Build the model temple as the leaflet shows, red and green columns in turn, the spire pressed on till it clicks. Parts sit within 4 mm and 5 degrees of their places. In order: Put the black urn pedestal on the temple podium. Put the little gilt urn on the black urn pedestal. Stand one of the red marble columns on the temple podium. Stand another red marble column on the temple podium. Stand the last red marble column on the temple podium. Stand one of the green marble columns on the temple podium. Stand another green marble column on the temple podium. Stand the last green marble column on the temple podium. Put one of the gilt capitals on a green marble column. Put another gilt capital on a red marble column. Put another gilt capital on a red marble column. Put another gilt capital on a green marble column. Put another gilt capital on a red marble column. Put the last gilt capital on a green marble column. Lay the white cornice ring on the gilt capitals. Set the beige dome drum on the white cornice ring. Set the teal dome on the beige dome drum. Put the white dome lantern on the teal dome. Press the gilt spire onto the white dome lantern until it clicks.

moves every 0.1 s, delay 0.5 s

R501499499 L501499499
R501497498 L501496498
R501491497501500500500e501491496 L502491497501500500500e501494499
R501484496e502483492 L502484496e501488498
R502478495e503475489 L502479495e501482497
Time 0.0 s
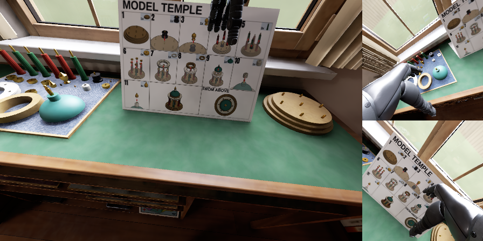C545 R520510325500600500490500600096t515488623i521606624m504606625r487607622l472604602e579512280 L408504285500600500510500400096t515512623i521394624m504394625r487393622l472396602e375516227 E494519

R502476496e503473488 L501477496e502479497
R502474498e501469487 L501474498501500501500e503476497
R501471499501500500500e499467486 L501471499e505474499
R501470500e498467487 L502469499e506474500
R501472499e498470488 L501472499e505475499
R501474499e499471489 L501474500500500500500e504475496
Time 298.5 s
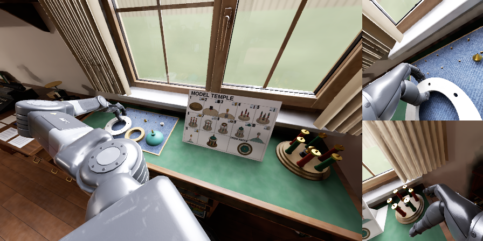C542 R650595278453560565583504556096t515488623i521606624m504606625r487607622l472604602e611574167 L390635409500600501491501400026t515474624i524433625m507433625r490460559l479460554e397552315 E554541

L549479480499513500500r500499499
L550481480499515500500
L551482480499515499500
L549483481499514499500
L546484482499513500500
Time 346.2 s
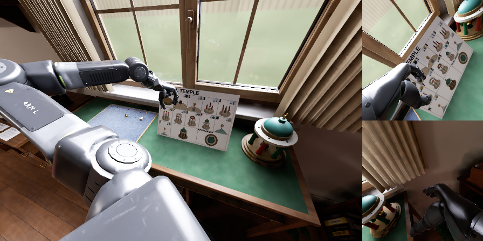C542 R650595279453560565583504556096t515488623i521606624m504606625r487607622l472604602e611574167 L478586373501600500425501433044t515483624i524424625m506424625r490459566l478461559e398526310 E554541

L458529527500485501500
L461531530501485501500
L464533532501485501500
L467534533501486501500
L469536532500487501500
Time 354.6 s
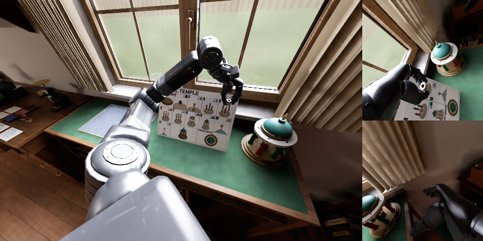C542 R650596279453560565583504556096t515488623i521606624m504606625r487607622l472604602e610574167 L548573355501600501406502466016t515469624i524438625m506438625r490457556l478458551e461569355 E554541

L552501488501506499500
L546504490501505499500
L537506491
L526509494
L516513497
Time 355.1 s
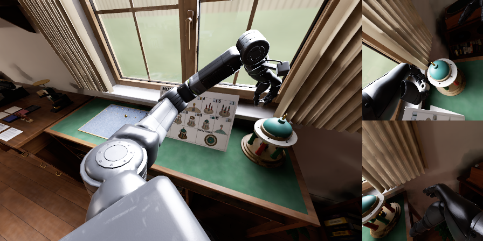C542 R650595279453560565583504556096t515488623i521606624m504606625r487607622l472604602e610574167 L577570348501600501403502477017t515469624i524438625m506438625r490457556l478458551e490568352 E554541

L508513499
L503508500
hold
hold
hold
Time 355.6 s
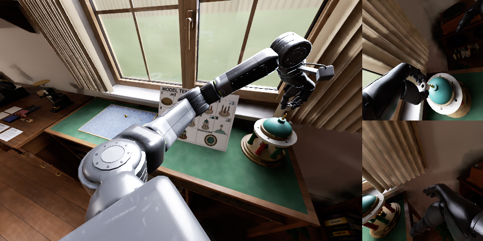C542 R650595279453560565583504556096t515488623i521606624m504606625r487607622l472604602e610574167 L598573343501600501401502483017t515469624i524438625m506438625r490457556l478458551e507565345 E554541

hold
hold
L497499500
L496499501
hold
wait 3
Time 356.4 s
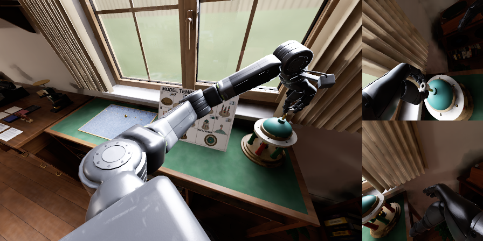C542 R650595278453560565583504556096t515488623i521606624m504606625r487607622l472604602e610574167 L601577343502600502401503483017t515469624i524438625m506438625r490457556l478458551e508567344 E554541

hold
Lt502486496i498509497
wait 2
L498500499497500500500
L498501499496500499500
L498505499497500499500
L499508500
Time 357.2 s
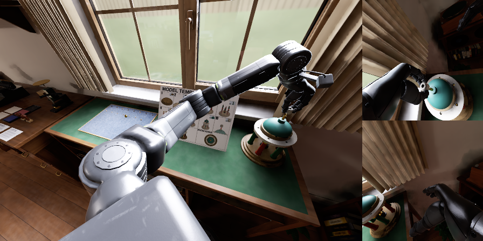C542 R650595278453560565583504556096t515488623i521606624m504606625r487607622l472604602e610574167 L601577343502600502401503483017t515469624i524438625m506438625r490457556l478458551e508568344 E554541

L499509500
L499509500
L498509500
L498509500
L498509500
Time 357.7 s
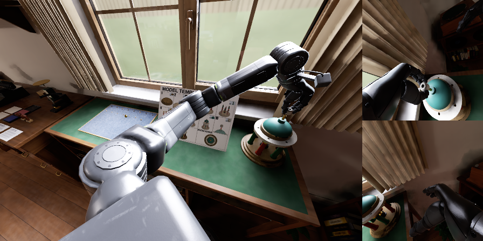C542 R650595278453560565583504556096t515488623i521606624m504606625r487607622l472604602e610574167 L601578343503600498402503483017t515470624i523438625m506438625r490457556l478458551e507569344 E554541

L499509500
L499506500
hold
hold
hold
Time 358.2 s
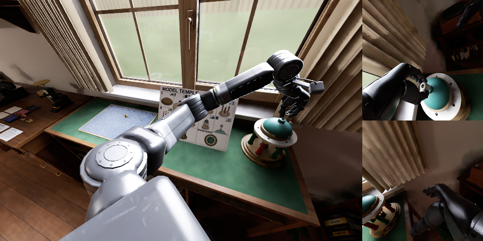C542 R650595278453560565583504556096t515488623i521606624m504606625r487607622l472604602e610574167 L601583343503600498402503483017t515470624i523438625m506438625r490457556l478458551e506572344 E554541

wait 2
Lt501493499i499504499m500503499
L498498500t499500500i500501500m500501500
Lt500501500i500499500m500499500
Lt500501500i500498500m500498500
Lt500502500i500498500m500498500
L499497500t500502500i500497500m500497500
L499488500t500506500i500493500m500493500r500500503l500502502
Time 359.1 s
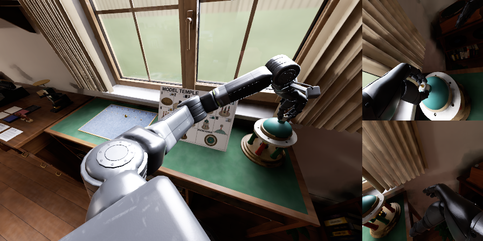C542 R650595278453560565583504556096t515488623i521606624m504606625r487607622l472604602e610574167 L601586343503600498402503483017t515470624i523438625m506438625r490457556l478458551e506573344 E554541

L498479500r500501504l501503503e504486502
L494475501r500502507l500502505
L491479501t501501500
L493487501r500499504l500500502
Lr500500502l501500502
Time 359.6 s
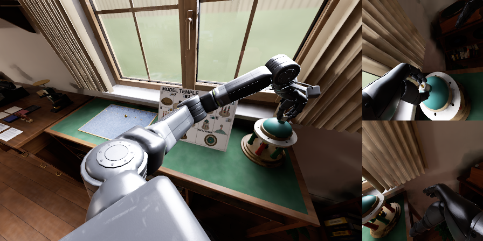C542 R650595279453560565583504556096t515488623i521606624m504606625r487607622l472604602e610574167 L600585343503600498402503483023t514473625i524435626m506435625r490457556l478458551e505573344 E554541

Lr500500502
L499499500
Lr500501501l500500502
L493495501t500503500i500497500m500497500r500501501
L483489503
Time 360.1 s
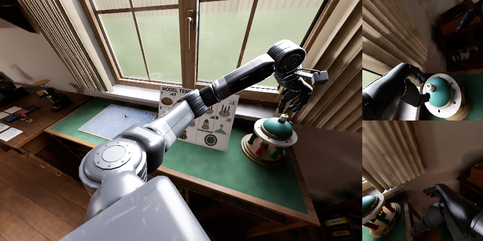C542 R650595278453560565583504556096t515488623i521606624m504606625r487607622l472604602e610573167 L598576343503600498402503483034t515478625i524429626m506429625r490459563l478461556e506568345 E554541

L468486507500499500500i500498500
L454487511500496500500t500501500
L445492513500494501500
L441496513500494501500
L440500513500494501500
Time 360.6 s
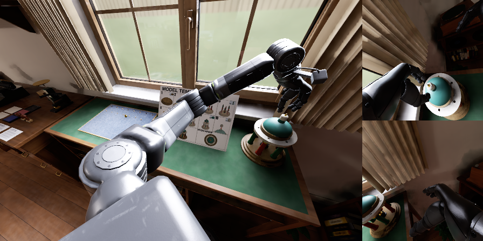C542 R650595278453560565583504556096t515488623i521606624m504606625r487607622l472604602e610574167 L597575344503600498402502483036t515479625i524427626m506428625r490460566l479461559e505568346 E554541

L441502513500494501500
L441504514500494502500
L442505513500494501500
L442506514500494501500e437495498
L442507514500494501500e432489494
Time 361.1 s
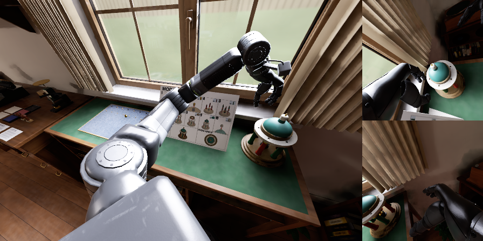C542 R650595278453560565583504556096t515488623i521606624m504606625r487607622l472604602e610573167 L573571349503600499403503475039t515480625i524426626m506426625r490460566l479461559e488569352 E554541

L442508514499494501500
L443509513499494501500
L443509513500494501500
L447509511501494501500e429433461
L447509512501494501500e440429453
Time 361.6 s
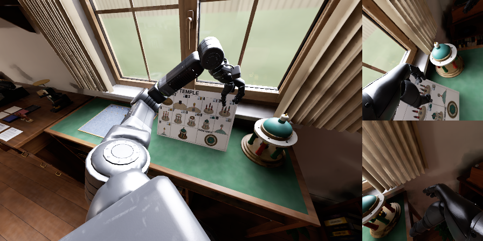C542 R650595278453560565583504556096t515488623i521606624m504606625r487607622l472604602e610574167 L544574356502600500406502465039t515480625i524426626m506426625r490460566l479461559e459570354 E554541

L446509513500494500500
L444510513500492501500
L443510514500489500500
L443511514500486500500
L443511514500485500500
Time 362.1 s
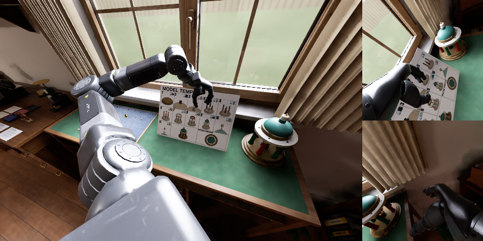C542 R650595279453560565583504556096t515488623i521606624m504606625r487607622l472604602e611574167 L516579363501600500411500455039t515480625i524426626m506426625r490460566l479461559e421550342 E554541

L444511514500485501500
L445512515500485501500
L445514517500485501500
L446515518500485500500
L447515520500485500500
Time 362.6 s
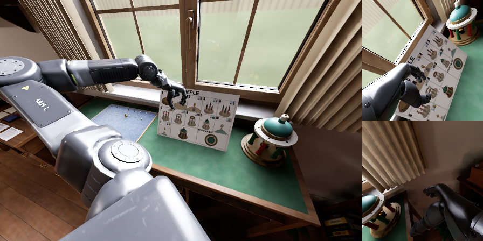C542 R650595279453560565583504556096t515488623i521606624m504606625r487607622l472604602e611574167 L487585371501600500420501440039t515480625i524426626m506426625r490460566l479461559e403528318 E554541

L448516521500485501500
L449518522500485501500
L450519524500485501500
L451519525500485501500
L452520527500485501500
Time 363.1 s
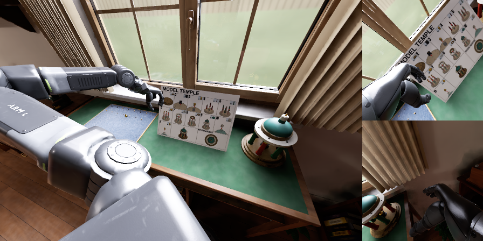C542 R650595279453560565583504556096t515488623i521606624m504606625r487607622l472604602e611574167 L459592379501600500439500421039t515480625i524426626m506426625r490460566l479461559e396524303 E554541

L454521528501485500500
L456522529501485500500
L456523529501485501500
L456523529500485501500
L456523530500485501500
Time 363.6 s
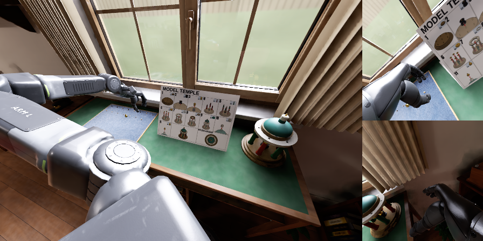C542 R650595279453560565583504556096t515488623i521606624m504606625r487607622l472604602e611574167 L433602391500600499462499408039t515480625i524426626m506426625r490460566l479461559e395527302 E554541

L457523530501485501500
L459524529501486501500
L463526526501490500500
L471526521500495500500
L482523513
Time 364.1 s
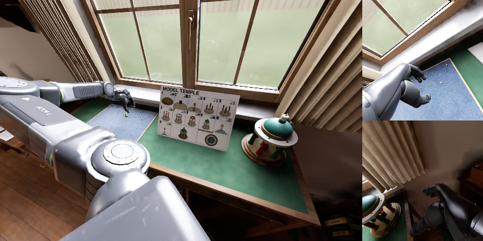C542 R650595279453560565583504556096t515488623i521606624m504606625r487607622l472604602e611574167 L410614406501600499487499401039t515480625i524426626m506426625r490460566l479461559e396534310 E554541

L491518507
L498509503501500501500
hold
L501498499
L501498499
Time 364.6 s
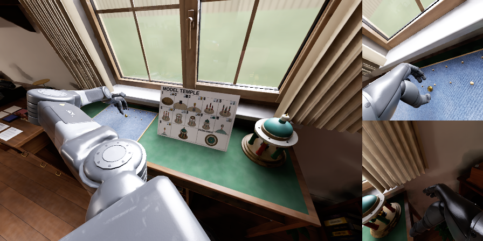C542 R650595278453560565583504556096t515488623i521606624m504606625r487607622l472604602e611574167 L391627419501600499504499400039t515480625i524426626m506426625r490460566l479461559e401549322 E554541

hold
hold
hold
L503498499
L504498499
hold
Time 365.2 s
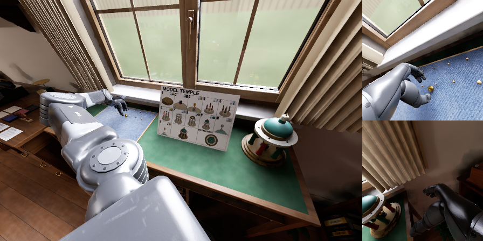C542 R650595278453560565583504556096t515488623i521606624m504606625r487607622l472604602e611574167 L390631420500600500504500400039t515480625i524426626m506426625r490460566l479461559e403553325 E554541

hold
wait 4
L501508499t500494500i500506500m500505500
L501517499
L502519499i500506500m500505500
L501515499t500495500i500506500m500505500
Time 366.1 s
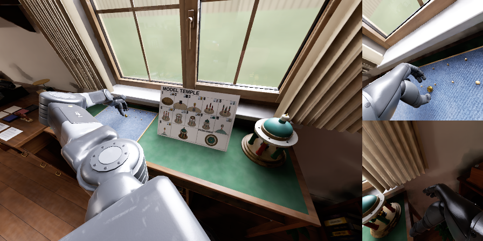C542 R650595278453560565583504556096t515488623i521606624m504606625r487607622l472604602e611574167 L390631420500600500504500400039t515480625i524426626m506426625r490460566l479461559e403553325 E554541

L500508499t500496500i500506500m500505500
Lt500495500i500506500m500505500
Lt500495500i500506500m500505500
Lt500495500i500506500m500505500
Lt500495500i500507500m500505500
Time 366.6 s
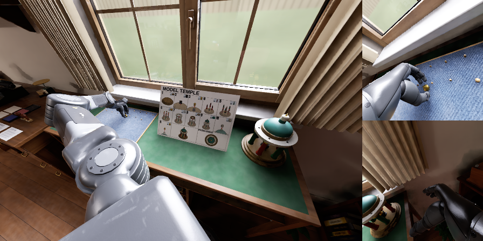C542 R650595278453560565583504556096t515488623i521606624m504606625r487607622l472604602e611574167 L391638420500600500504500400028t515475625i524432626m506431625r490460566l479461559e404555327 E554541

Lt500499499i500502499m500505500
Lt500500499m500505500
Lt500493498i499506498m500501499
Lt501486497i499509498m500503498r500500498l500500499
Lt502479494i498511497m500505497r500500497l501500497
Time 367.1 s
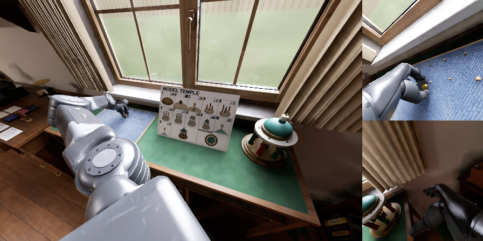C542 R650595279453560565583504556096t515488623i521606624m504606625r487607622l472604602e611574167 L390639420500600500504500400015t515469625i524440626m506439625r490460566l479461559e405557327 E554541

Lt503478493i497512496m500508496
Lr500500497l501499497
L501497499m499509496r500500497l501499498
L501493499l500500498
L501489499t503483495i498511496m499507497r500500497l500500498
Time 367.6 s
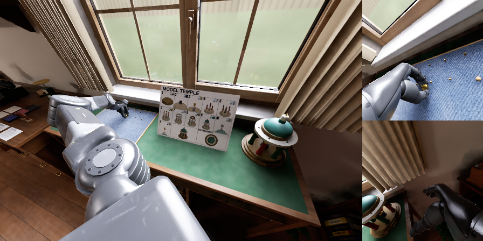C542 R650595279453560565583504556096t515488623i521606624m504606625r487607622l472604602e611574167 L390639420500600500504500400011t514468625i525443626m506442625r490460565l479461559e405557327 E554541

L501485499l500500498
L500485499r500499497l500499498
L500487500l500499498
L501492500
Lr499499499l500499499
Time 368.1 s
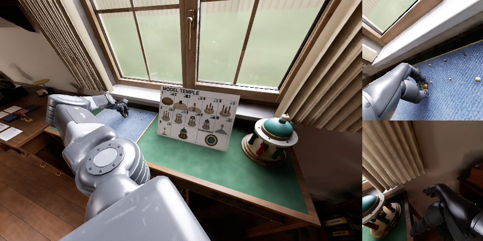C542 R650595278453560565583504556096t515488623i521606624m504606625r487607622l472604602e611574167 L390638420500600500504500400010t514467624i524443626m506442625r490460561l479460555e405556327 E554541

hold
hold
L505488496t504483494r500499499l500499499
L512477492
L524469485500503500500
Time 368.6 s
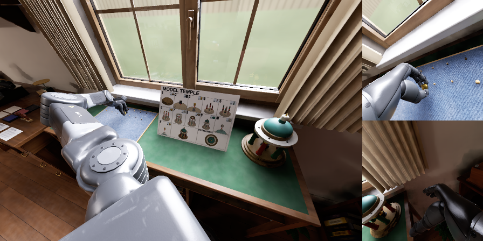C542 R650595278453560565583504556096t515488623i521606624m504606625r487607622l472604602e611574167 L390633420500600500504500400010t514467625i525443626m506442625r490459557l479459552e403553326 E554541

L535467479500506500500t503482494i497512496r500499499
L543468475499510500500t503480493i497513495m500508496
L546471473499513499500
L548473473499515499500
L547474472500515499500
L547474472499515499500
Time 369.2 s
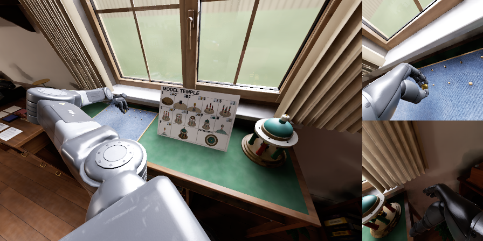C542 R650595278453560565583504556096t515488623i521606624m504606625r487607622l472604602e611574167 L395626417500600500503500400010t515467624i525443626m506442625r490458556l478458551e401546321 E554541

L547475473499515499500
L548476474499515499500
L549476474499515499500
L550477474499515499500
L550478475499515499500
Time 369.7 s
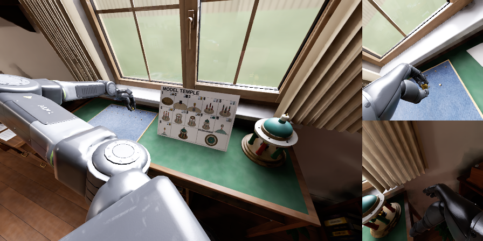C542 R650595279453560565583504556096t515488623i521606624m504606625r487607622l472604602e611574167 L417611404500600500481500402010t515467624i525443626m506442625r490457556l478458550e397532310 E554541

L552479476500516499500
L552480478500515499500
L553481479499515499500
L553483480499515499500
L554484481499515498500
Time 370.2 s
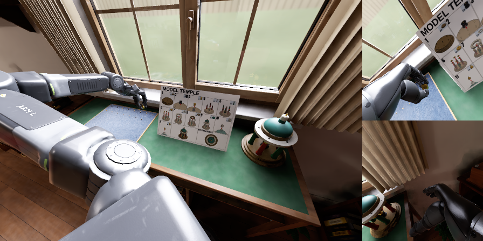C542 R650595279453560565583504556096t515488623i521606624m504606625r487607622l472604602e611574167 L441599391500600499457499410010t515467624i525443626m506442625r490457556l478458550e396527304 E554541

L555485482499515498500
L555486483499515499500
L556486483500515499500
L556487484500515499500
L555487484500514499500
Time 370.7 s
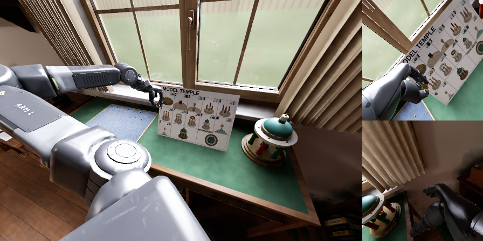C542 R650595279453560565583504556096t515488623i521606624m504606625r487607622l472604602e611574167 L467590380501600498435499424010t515467624i525443626m506442625r490457556l478458550e397526308 E554541

L555487484500511499500
L555487483500508499500
L555487484500506499500
L555488484499506499500
L556488484499506499500
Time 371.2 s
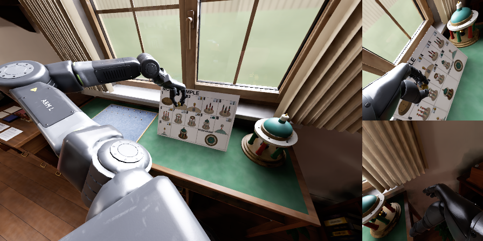C542 R650595279453560565583504556096t515488623i521606624m504606625r487607622l472604602e611574167 L495583371502600497417500444010t515467624i525443626m506442625r490457556l478458550e405532323 E554541

L556488484500506499500i496514495
L556488483501506500500
L556489482501506500500
L556491482500506499500
L556492483500506499500
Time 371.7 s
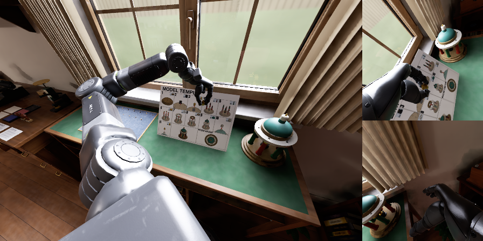C542 R650595279453560565583504556096t515488623i521606624m504606625r487607622l472604602e611574167 L523577363502600496410500457010t515467624i525443626m506442625r490457556l478458550e427556346 E554541

L556493485500506499500
L555494486500506499500
L556497486500506499500
L556498486500506499500
L553500486501506498500
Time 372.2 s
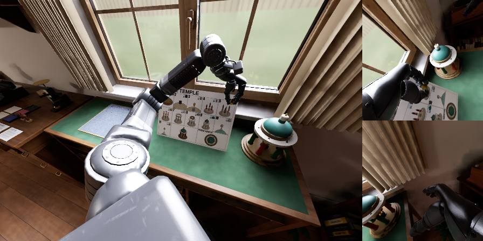C542 R650595279453560565583504556096t515488623i521606624m504606625r487607622l472604602e610574167 L551572355503600495406501467010t515467624i525443626m506442625r490457556l478458550e464570355 E554541

L549502488501505498500
L541505490500504499500
L531508493
L520512496e512501493
L512514498
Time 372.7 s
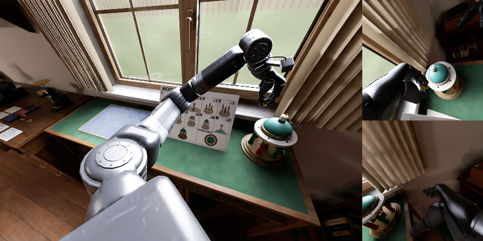C542 R650595278453560565583504556096t515488623i521606624m504606625r487607622l472604602e610574167 L580570348502600494403501478010t515467624i525443626m506442625r490457556l478458550e492568351 E554541

L505510499
L501504500500500499500
L499499500
hold
hold
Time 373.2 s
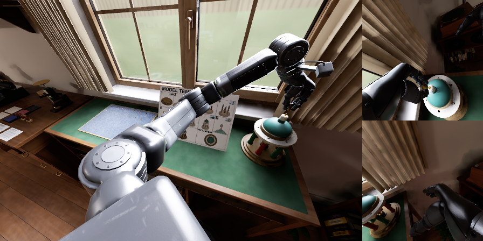C542 R650595278453560565583504556096t515488623i521606624m504606625r487607622l472604602e610574167 L599574343502600494401501483010t515467624i525443626m506442625r490457556l478458550e507566345 E554541

hold
L498499500
L497499501
L496499501
hold
Li496515494m500507497
hold
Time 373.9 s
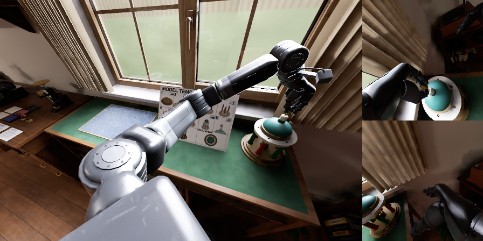C542 R650595278453560565583504556096t515488623i521606624m504606625r487607622l472604602e610574167 L601576343503600495401502483010t515467624i525443626m506442625r490457556l478458550e508567344 E554541

hold
hold
hold
hold
L498500500498500499500
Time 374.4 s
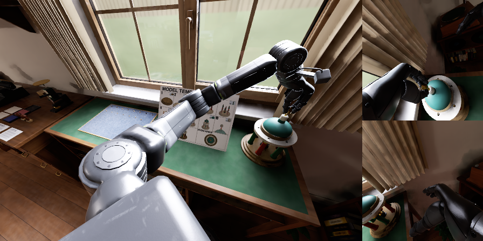C542 R650595278453560565583504556096t515488623i521606624m504606625r487607622l472604602e610574167 L601576343503600495401502483010t515467624i525443626m506442625r490457556l478458550e507567345 E554541

L498502501496500497500
L498504501
L498506500
L499506500
L499506500
L499503500
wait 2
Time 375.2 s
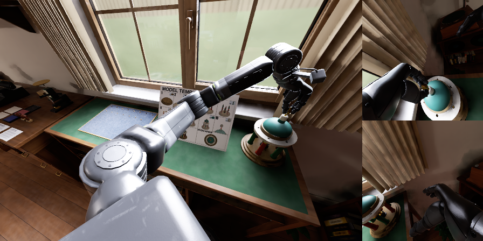C542 R650595278453560565583504556096t515488623i521606624m504606625r487607622l472604602e610574167 L601578343506599491402504483010t515467624i524443626m506442625r490457556l478458550e506569345 E554541

hold
hold
hold
L498501500
L498502500
